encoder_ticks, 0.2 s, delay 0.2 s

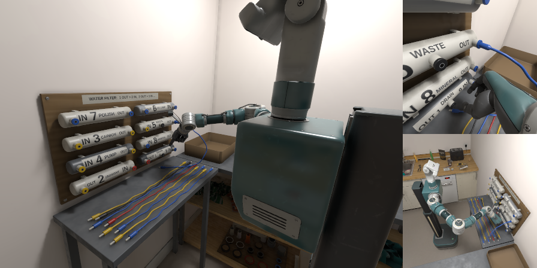R joints 91 53 -99 90 43 -63 124, 703 -282 167, 47 27 -84, 50 -87 0, 12, tips 15 28 124, 15 66 126, 6 44 74, -9 40 66, -22 39 59. Torso joints 693. Base. Camera -34 412 505, 58 -77 -27, -79 -61 5
3081,2647,919,3074,2539,1326,3457,12,15,28,124,15,66,126,6,44,74,-9,40,66,-22,39,59,693,0,0,2048

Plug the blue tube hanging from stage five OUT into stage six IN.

3002,2635,889,2979,2546,1535,3372,12,15,28,125,15,66,126,6,43,74,-10,40,66,-21,39,60,691,0,0,2048
